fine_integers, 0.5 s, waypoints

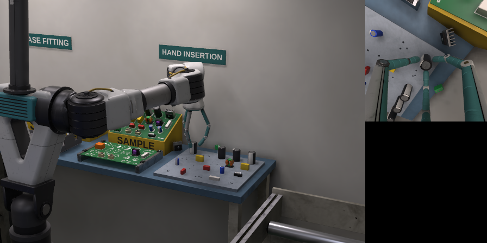R 756 -185 853, -1 0 -100, 100 1 -1, 36, tips 0 -24 200, 21 12 199, -21 12 199. Base. Camera -1131 -1103 1604, 85 43 -30, 46 -89 0
75561,-18464,85313,-22107,-22300,112,3554,0,-2412,19951,2085,1228,19910,-2100,1202,19913,0,0,0

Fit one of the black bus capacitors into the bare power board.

75604,-18484,85133,-22105,-22310,109,1243,0,-1750,19977,1721,972,19925,-1662,938,19928,-3,7,0
